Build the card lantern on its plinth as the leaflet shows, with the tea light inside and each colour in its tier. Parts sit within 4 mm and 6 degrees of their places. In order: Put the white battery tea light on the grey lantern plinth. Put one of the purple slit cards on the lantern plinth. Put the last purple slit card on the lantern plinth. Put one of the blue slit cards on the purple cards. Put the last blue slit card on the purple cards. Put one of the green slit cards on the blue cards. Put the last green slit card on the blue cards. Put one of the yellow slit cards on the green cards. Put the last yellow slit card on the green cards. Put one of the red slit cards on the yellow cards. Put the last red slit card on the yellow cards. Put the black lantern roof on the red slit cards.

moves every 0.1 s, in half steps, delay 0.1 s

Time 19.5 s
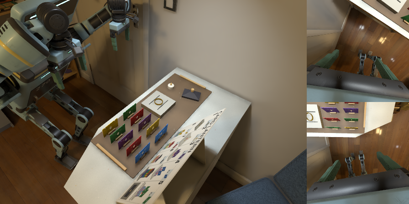C547 R434613390499600500457500409110e377593351 L465631484500600500457500410110e455606554

hold
B504499500
B514495500
B527491500
B540487500
B550484500
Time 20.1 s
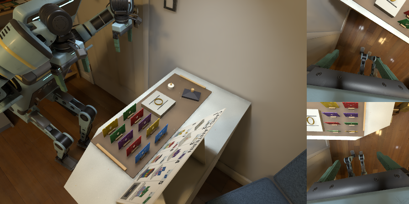C547 R442612383500600500457500409110e386593343 L473631477500600500457500410110e463606546

B555483500
B556482499
B554483499
B548484500
B539487500
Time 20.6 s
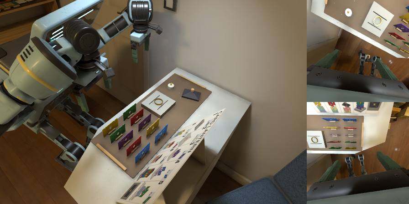C547 R463613362499600500457500410110e404593325 L495631456500600500457500410110e482606528

B527492500
B513496500
hold
hold
hold
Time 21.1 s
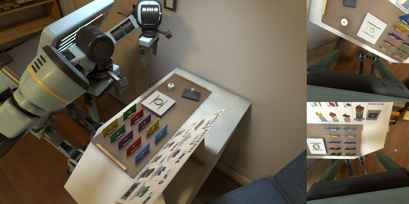C547 R470612356499600500457500410110e414593316 L502631450500600500457500410110e491606519

hold
hold
hold
hold
R487508486 L515518506500506500460
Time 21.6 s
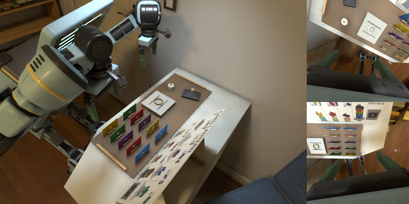C547 R470612356499600500457500410110e414593316 L502631450500600500457500410110e491606519

R472518467 L532540512500514500460
R455528448 L544560517500522500460
R440534436 L553570520500528500462
R433536428e426536439 L559576524500530500500
R432538426e422538445 L559578524499528498500
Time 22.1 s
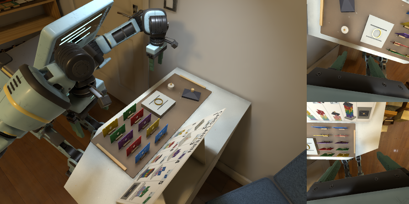C547 R459619343500600500457500410110e404599306 L513645454499600500441500419056e493614523

R430540425e417542450 L562580525499528498500
R430540425e413544456 L562578525500530500500
R435536429e417536467 L557572523500528500500
R443532439e425530477 L551568520499526498500
R457524456e445522487 L541554515499520498500
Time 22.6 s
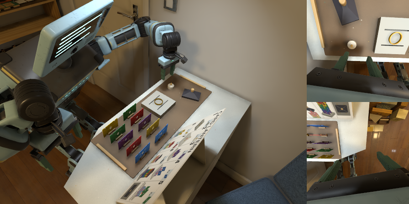C547 R441630323500600500457500410110e381610293 L529666461499600500422499438054e494625527

R476516472e466516493 L529536511501514497500
R489506487e485502499 L515516507
Re496500499
L500500500
hold
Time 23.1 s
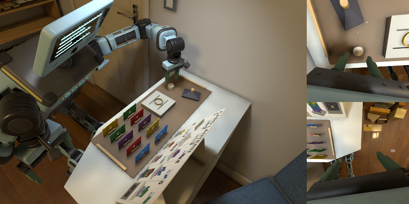C547 R436632318499600500457500409110e373613291 L534673463500600500417500445054e494628528

L499502498
L499514498
L499528498498500501500
L502538499
L502540499e503506501
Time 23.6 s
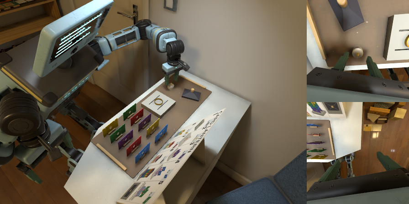C547 R436632318499600500457500410110e373613291 L534678463500600499417500445054e494630528

L501532497
L499520498500500500500
L500512500
hold
hold
